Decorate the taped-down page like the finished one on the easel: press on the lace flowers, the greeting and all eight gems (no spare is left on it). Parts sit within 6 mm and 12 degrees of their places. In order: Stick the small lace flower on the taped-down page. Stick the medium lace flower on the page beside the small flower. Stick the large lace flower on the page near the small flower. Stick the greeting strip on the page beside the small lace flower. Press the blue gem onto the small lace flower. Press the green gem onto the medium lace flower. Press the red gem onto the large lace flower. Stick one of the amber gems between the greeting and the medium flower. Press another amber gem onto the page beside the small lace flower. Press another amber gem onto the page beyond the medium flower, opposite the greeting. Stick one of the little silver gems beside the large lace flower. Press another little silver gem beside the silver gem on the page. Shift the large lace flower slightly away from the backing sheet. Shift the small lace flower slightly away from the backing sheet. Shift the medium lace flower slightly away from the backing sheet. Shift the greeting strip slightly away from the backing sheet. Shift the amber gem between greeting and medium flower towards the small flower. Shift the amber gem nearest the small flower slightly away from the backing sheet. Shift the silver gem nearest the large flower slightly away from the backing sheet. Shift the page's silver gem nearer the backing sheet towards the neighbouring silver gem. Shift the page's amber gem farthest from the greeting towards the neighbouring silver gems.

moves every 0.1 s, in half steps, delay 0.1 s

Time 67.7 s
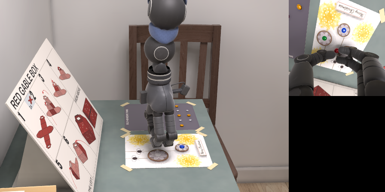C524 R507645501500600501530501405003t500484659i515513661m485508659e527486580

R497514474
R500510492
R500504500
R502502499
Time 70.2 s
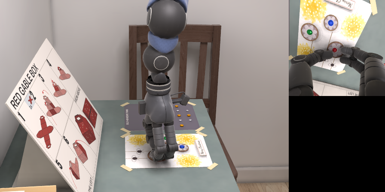C524 R507647492500600500531500405018t500479658i515519660m485519660e525487573

R508512492
hold
R502502501t500500501
Rt500500502
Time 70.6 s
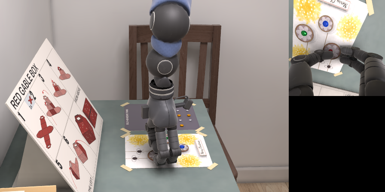C524 R508649490500600500531500405017t500479657i515520660m485519660e524488569

hold
R504500499
R504492499t500499503
R505482503t500499502
R510478522498494501500t500501500i500499500m500499500
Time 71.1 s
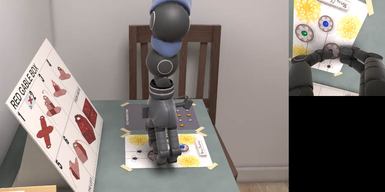C524 R508648490500600500531500405018t500479659i515520660m485519660e524487569

R518478543500486500500
R526478568500478500500
R534480582500474500500
R536486590500472500500
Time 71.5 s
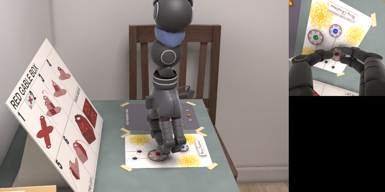C524 R511644499500600500540500408016t500480659i515519660m485518660e527485580

R534492590502470499500
R534500588502470499500
R533506586502470499500
R532514582502472499500
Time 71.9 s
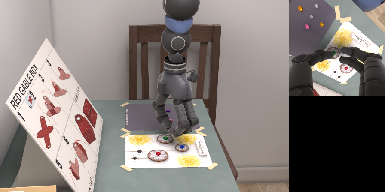C524 R518643518500600499559500419016t500480659i515519660m485518660e533485600

R530518575502476499500
R523520556502482499500
R516518535500488500500
R509510516
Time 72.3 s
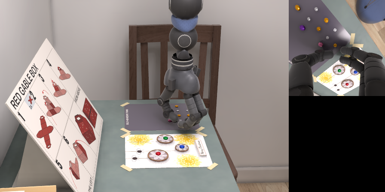C524 R524647534500600499573499431016t500480659i515519660m485518660e538490616

hold
R502498499502500501500
hold
hold
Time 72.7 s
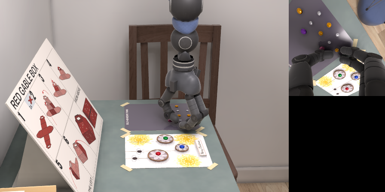C524 R525649536500600500574500433016t500480659i515519660m485518660e539491617

R502502499
R501508498
R501508498
R499504498
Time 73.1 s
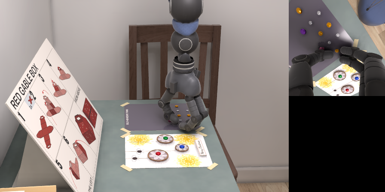C524 R525650536500600500574500433016t500480659i515519660m485518660e538492616

R502502499
hold
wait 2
Rt500504500i500496500m500495500
hold
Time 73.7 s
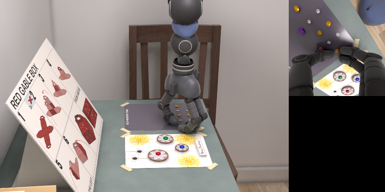C524 R525651536500600500574500433015t500480658i515518660m485518660e537492616

Rt500504500i500496500
Rt500503500i500496500m500495500
Rt500503500i500496500
Rt500503500i500496500m500495500
Rt500504500i500496500m500496500
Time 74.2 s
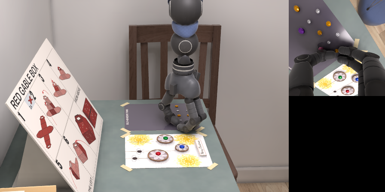C524 R525651535500600500574500433004t500485658i515513660m485512660e537492616

Rt500499500i500499500m500501500
Rt500501499i500498499m500500499
Rt500503498i500497498m500499499
Rt500504498i500497498m500498499
R502496501t500505498i500496498m500497499
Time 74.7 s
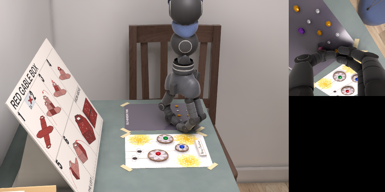C524 R525651535500600500574500433002t500486658i515512660m485509659e537492616

Ri500495498
R502494499
R502492499i500494498
R502492499
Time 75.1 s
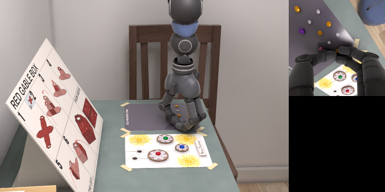C524 R525651536500600500574500433000t500487658i515513660m485507658e538492616

R502490499
R502488499
R504484499t500504498i500493496m500499500
R504480499
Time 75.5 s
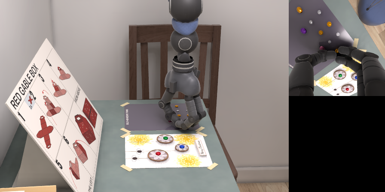C524 R525649536500600500574500433000t500487658i515513661m485507658e538492617

R502482499
R502488501
hold
hold
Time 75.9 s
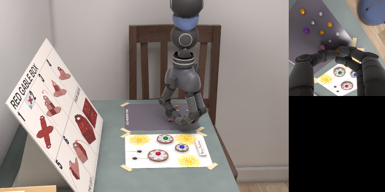C524 R525646536500600500574500433000t500487658i515513661m485506658e539490618

hold
R506492459e482488455
R510488421t500503499i500494497m500501501e467480414
R512504414t500502500e462488403
R512522435
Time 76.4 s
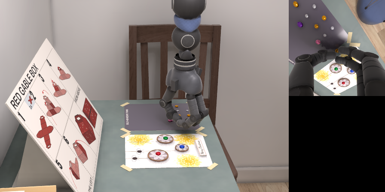C524 R525645527500600500574500433000t500487658i515513661m485506658e536487608

R506522467t500502499i500495497
R502510491m500501500
R502504501
Ri500496498
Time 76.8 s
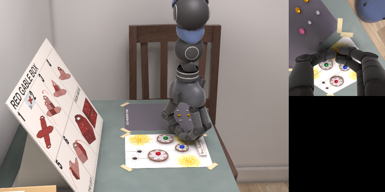C524 R526650519500600501574501433000t500486660i515512661m485507659e531487596

hold
R502498499t500502498
hold
hold
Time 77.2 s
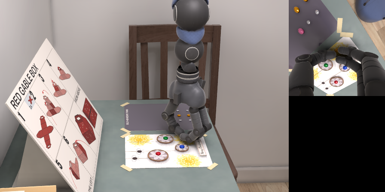C524 R526650519500600500574500433001t500486660i515512660m485507659e531488596

Rt500502499i500497499
Rt500501500i500499500
Rt500499500i500501500m500501500
Rt500497500i500502500m500503500
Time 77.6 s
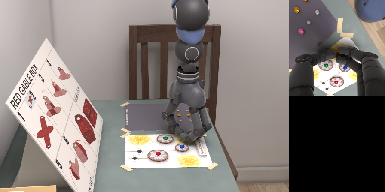C524 R526650519500600500574500433001t500486659i515512661m485507659e531488597

Rt500496500i500504500m500504500
Rt500494500i500507500m500510501
hold
hold
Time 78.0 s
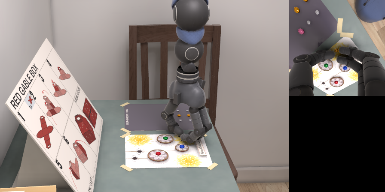C524 R526650519500600500574500433009t500482659i515515661m485512659e531488597

Rt500499499m500503500
Ri500500499
R502496499m500501500
R502490499
R506484498
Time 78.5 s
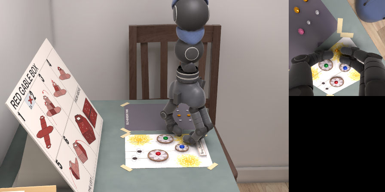C524 R526650519500600500574500433016t500480658i515519660m485518660e531488597

R519488495
R530496490
R525506491
R511512495
